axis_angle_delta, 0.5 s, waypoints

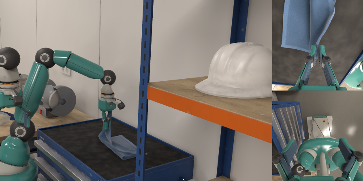R 437 30 1195, 0 0 -100, 0 -100 0, 96. L 210 543 1053, 0 0 -100, 15 -99 0, 4. Camera 1561 -313 1597, -78 59 -22, 59 80 4

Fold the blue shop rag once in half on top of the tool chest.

right position: 0.0 0.0 0.0
left position: -3.1 7.8 -4.3; rotation: 0.01 0.01 1.00 18.2; gripper: 0.0
